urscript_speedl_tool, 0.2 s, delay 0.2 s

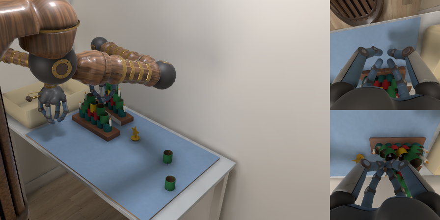R -257 795 1449, 2 100 8, -9 -8 99, 9, tips 0 -14 178, 14 0 178, 0 14 178, -14 -1 178. L -490 884 1367, 0 100 0, -100 0 6, 26, tips 0 23 179, 23 0 179, 0 -22 178, -22 0 179. Base. Camera 1021, 3 50 86, 100 -7 0

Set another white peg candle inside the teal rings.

speedl(in_tool([0.000, 0.002, 0.001, 0.00, 0.00, 0.00]), a=5) # right
rq_move(255) # right
set_thumb([0.000, 0.000, 0.000]) # right
set_index([0.000, 0.000, 0.000]) # right
set_middle([0.000, 0.000, 0.000]) # right
set_ring([0.000, 0.000, 0.000]) # right
speedl(in_tool([0.000, 0.000, 0.000, 0.00, 0.00, 0.00]), a=5) # left
rq_move(222) # left
set_thumb([0.000, 0.000, 0.000]) # left
set_index([0.000, 0.000, 0.000]) # left
set_middle([0.000, 0.000, 0.000]) # left
set_ring([0.000, 0.000, 0.000]) # left
set_base([0.000, 0.000, 0.00])
